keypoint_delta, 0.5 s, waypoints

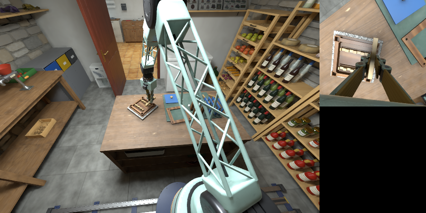R -92 728 772, 2 100 0, 81 -1 -59, 15. Base. Head -5 47. Camera 1707, 0 73 69, 100 0 0

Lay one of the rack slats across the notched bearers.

R450538484509499491484500506 B500500500 E500500
